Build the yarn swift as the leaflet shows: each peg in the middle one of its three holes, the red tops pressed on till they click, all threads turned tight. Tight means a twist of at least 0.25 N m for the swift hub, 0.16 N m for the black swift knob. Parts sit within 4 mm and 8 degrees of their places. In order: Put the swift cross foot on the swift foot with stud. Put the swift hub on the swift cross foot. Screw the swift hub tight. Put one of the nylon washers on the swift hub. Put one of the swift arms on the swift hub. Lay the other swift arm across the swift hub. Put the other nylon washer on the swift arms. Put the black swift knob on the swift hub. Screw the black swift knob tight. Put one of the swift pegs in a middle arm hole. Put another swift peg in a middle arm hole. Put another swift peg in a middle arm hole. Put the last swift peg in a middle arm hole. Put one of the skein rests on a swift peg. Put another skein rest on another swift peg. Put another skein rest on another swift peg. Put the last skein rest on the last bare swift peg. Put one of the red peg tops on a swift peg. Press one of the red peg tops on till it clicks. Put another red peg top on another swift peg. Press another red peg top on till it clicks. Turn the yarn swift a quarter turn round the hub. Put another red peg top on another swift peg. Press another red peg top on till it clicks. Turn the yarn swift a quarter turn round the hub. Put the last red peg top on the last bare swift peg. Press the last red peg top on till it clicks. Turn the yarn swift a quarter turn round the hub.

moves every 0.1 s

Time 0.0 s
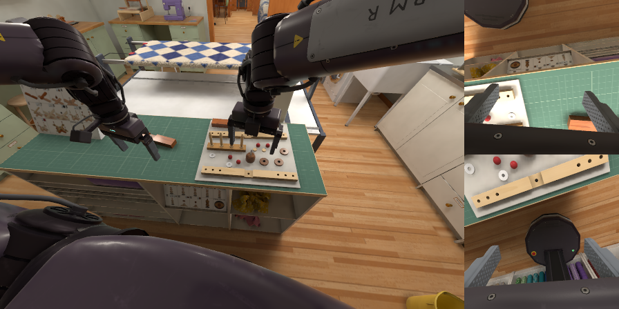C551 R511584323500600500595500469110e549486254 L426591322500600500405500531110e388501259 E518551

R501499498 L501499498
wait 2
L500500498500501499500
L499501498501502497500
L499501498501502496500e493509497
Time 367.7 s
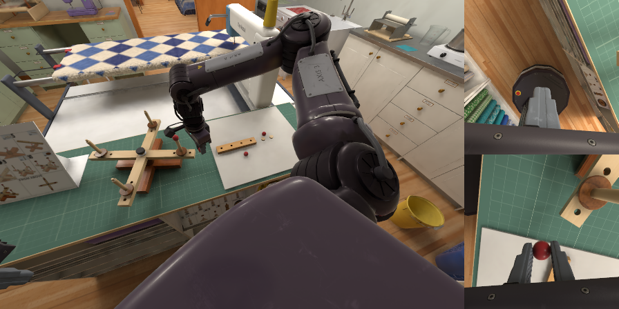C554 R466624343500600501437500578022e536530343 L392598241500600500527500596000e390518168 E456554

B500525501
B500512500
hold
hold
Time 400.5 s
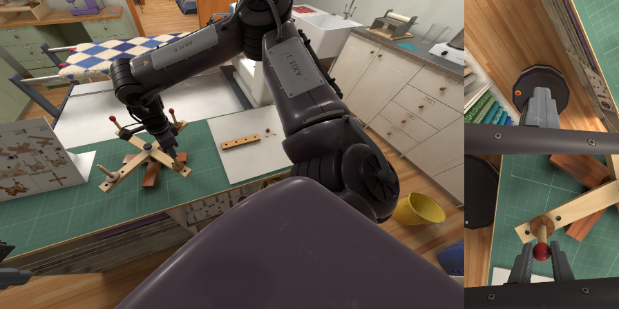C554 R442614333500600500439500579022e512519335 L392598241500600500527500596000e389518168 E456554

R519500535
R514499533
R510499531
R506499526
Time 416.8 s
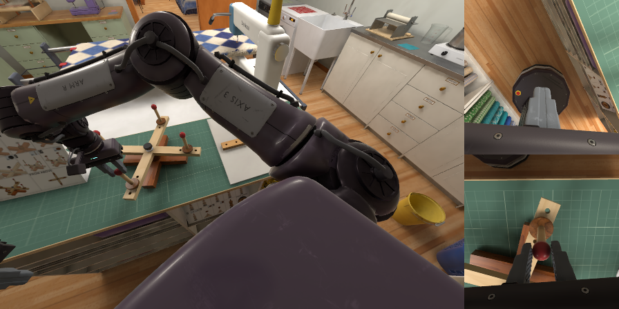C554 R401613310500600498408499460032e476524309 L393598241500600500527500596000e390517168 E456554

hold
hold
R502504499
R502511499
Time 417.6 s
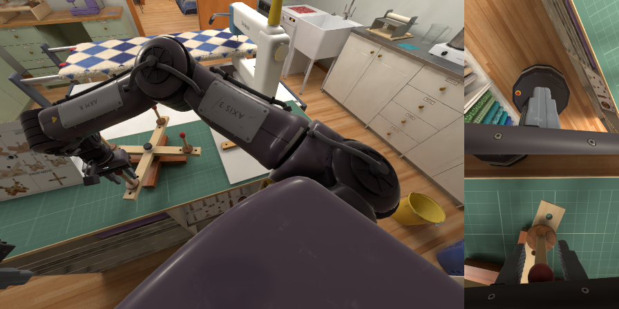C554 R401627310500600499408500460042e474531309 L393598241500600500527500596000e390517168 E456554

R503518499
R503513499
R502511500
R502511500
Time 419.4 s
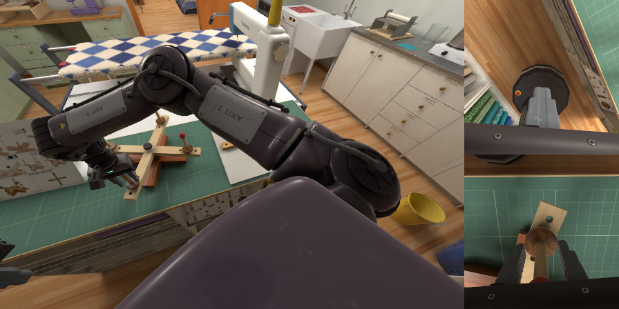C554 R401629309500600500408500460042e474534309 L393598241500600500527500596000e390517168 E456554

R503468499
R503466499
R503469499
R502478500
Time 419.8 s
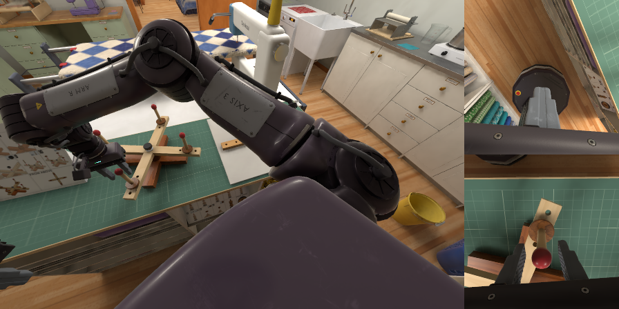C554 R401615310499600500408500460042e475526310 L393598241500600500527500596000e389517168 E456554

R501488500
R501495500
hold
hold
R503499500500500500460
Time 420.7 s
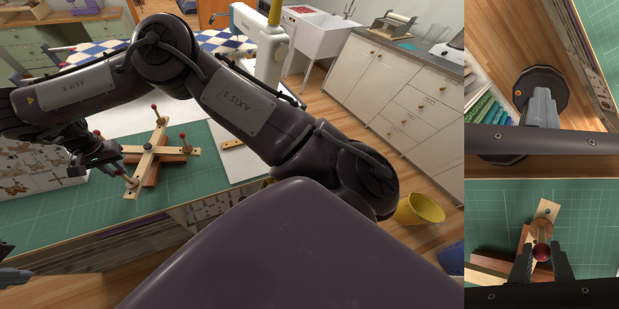C554 R401613310500600500408500460022e476524309 L393598241500600500527500596000e390517168 E456554

hold
hold
R502498500
R502496500
R502495500
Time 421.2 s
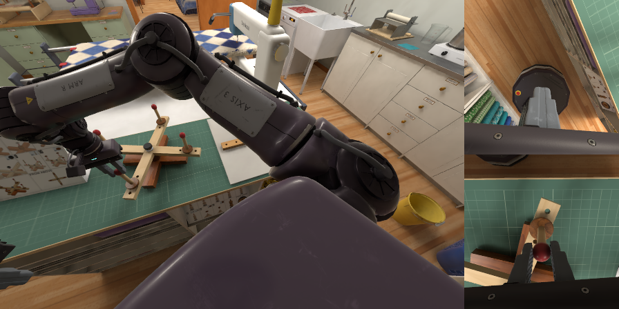C554 R401613309500600500408500460022e476524309 L393598241500600500527500596000e390517168 E456554

R502495500
hold
hold
hold
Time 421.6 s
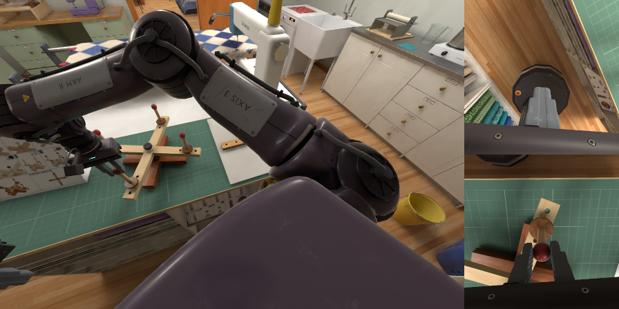C554 R401612310500600500408500460022e476523309 L393598241500600500527500596000e390517168 E456554

R502501500
R503502500
R505504500
R509504499
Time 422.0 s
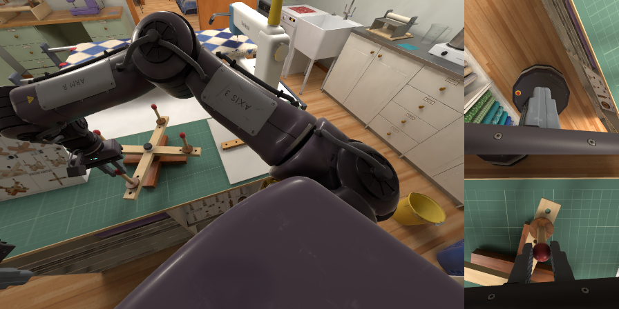C554 R402613309500600500408500460022e476524309 L393598241500600500527500596000e390517168 E456554

R515503499
R521501501
R527500502
R531500504
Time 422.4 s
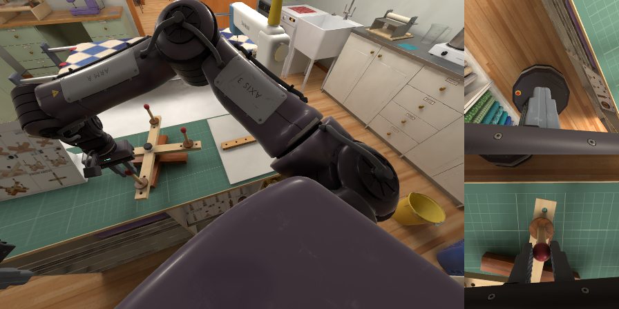C554 R411614310499600500408500460022e482522317 L393598241500600500527500596000e390517168 E456554

R535499508
R538500512
R538500516
R537499520
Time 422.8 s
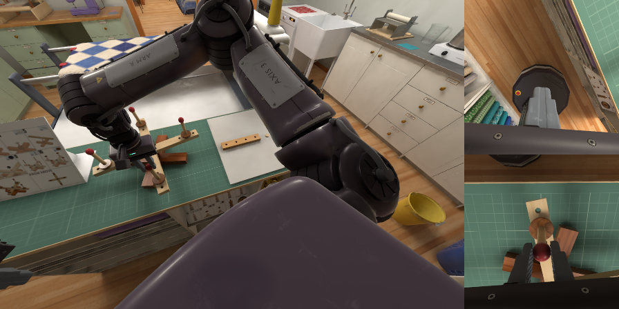C554 R427614316499600500408499460022e495520327 L392598241500600500527500596000e389518168 E456554

R535499523e529495516
R533500527e528496513
R530500530e526499511
R527500533e524500510
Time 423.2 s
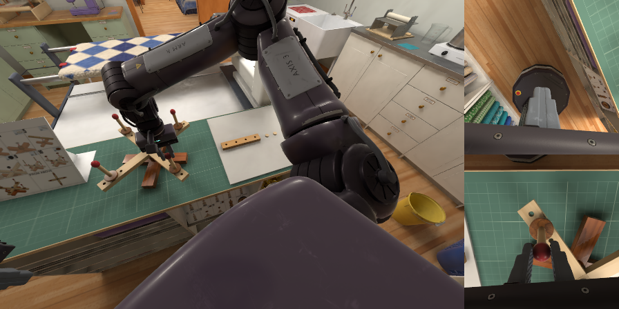C554 R440614329499600500408499460022e509518334 L392598241500600500527500596000e389518168 E456554

R523499534
R519499535
R514500534
R510500531
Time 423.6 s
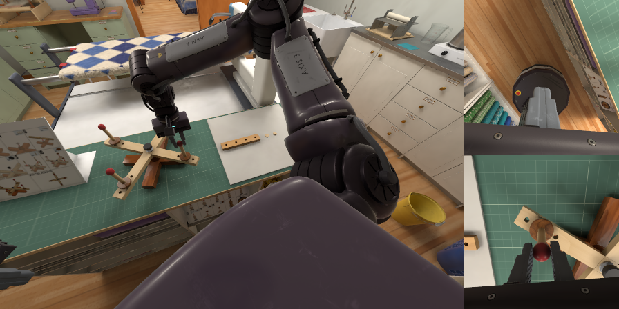C554 R446614344499600500408499460022e517519337 L392598241500600500527500596000e389518168 E456554

R507500526
R504500521
R503499514
R503499508
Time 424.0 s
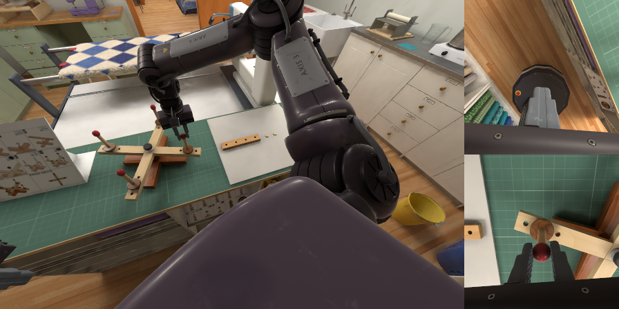C554 R448614352499600500408499460022e518520337 L392598241500600500527500596000e389518168 E456554

R502499504
hold
hold
R502500499500500499524
hold
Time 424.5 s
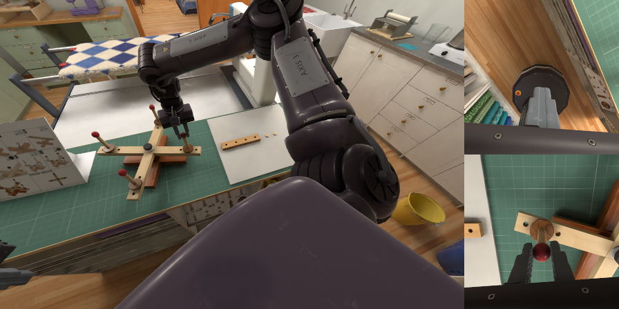C554 R448614353499600500408499460022e518520337 L392598241500600500527500596000e389518168 E456554

hold
hold
hold
R501499500
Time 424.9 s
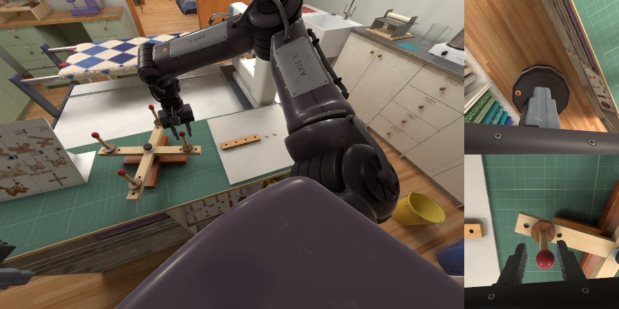C554 R448614353500600500408500460046e517520337 L392598241500600500527500596000e389518168 E456554

hold
hold
hold
hold
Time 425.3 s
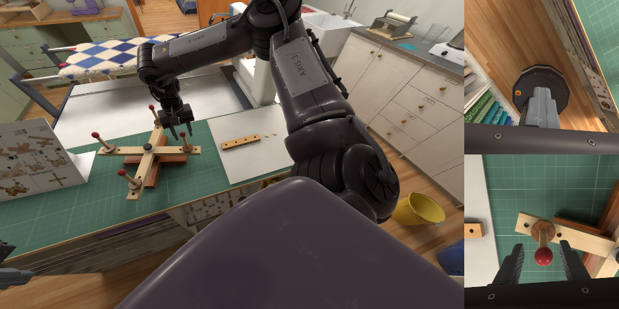C554 R448614353500600500408500460046e517520337 L392598241500600500527500596000e389518168 E456554

hold
hold
R500499499
hold
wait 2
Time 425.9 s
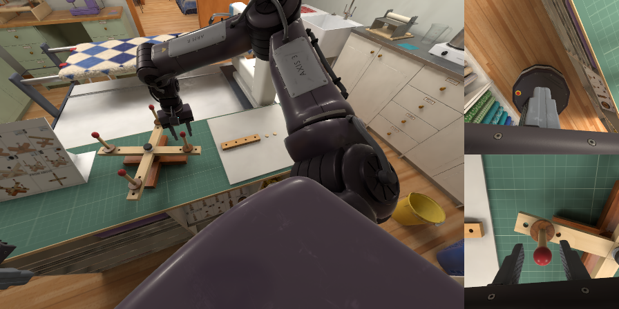C554 R447614353500600500408500460046e517520337 L392598241500600500527500596000e389518168 E456554

R502494499 L501499499500500500518
R502488499 L501499499500500500536
R501479500
R501473499e500486493 L501500499500500500540
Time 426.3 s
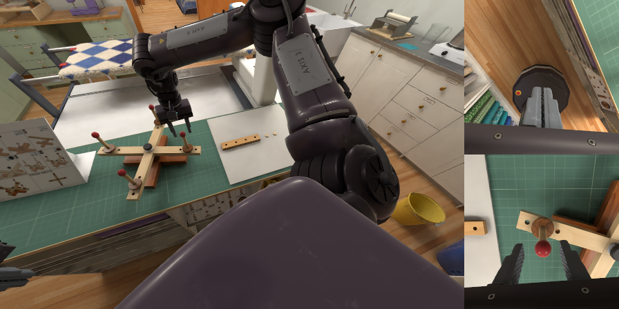C554 R447608353500600500408500460046e518518336 L392598241500600500527500596009e389518167 E456554

R501469499 L501500500500500500540
R502470499 L502499499500500500529
R501476500
R501485500 L501499500
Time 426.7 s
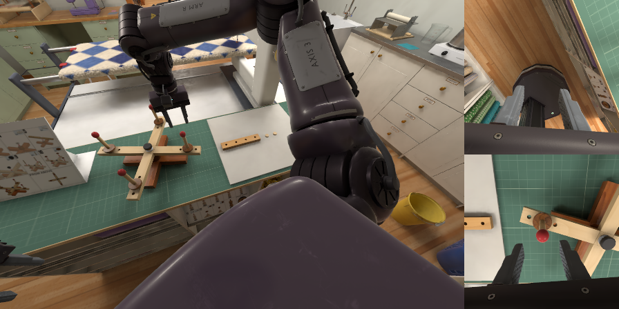C554 R447596353500600500408500460046e519511334 L392598241500600500527500596045e389518168 E456554

R501493499
hold
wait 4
L502499500
hold
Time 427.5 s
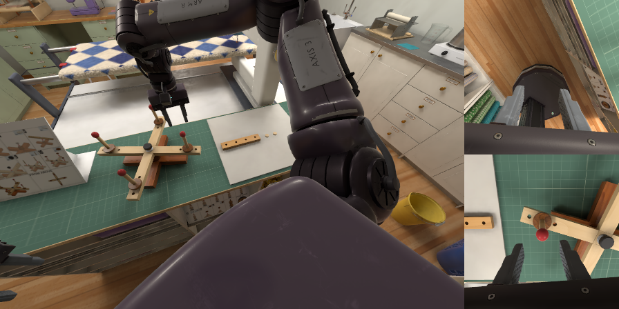C554 R447595353500600500408500460046e519511333 L392598241500600500527500596045e389518168 E456554

hold
L502499499
hold
hold
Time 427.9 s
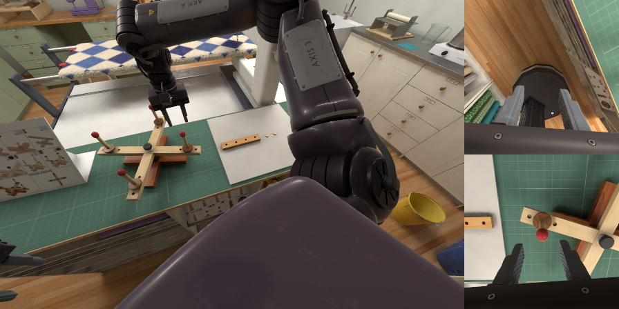C554 R447595353500600500408500460046e519511333 L393598241500600500527500596045e389518168 E456554

hold
hold
hold
hold
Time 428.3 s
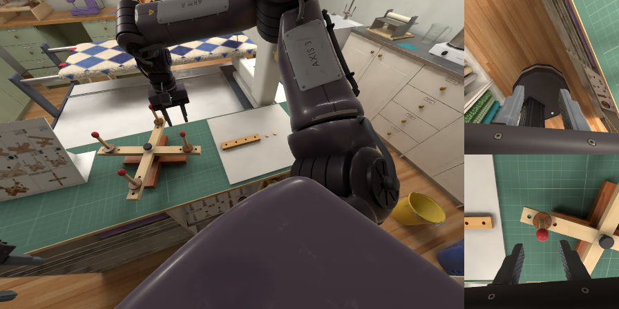C554 R447595353500600500408500460046e519511333 L393598241500600500527500596045e389518168 E456554

done
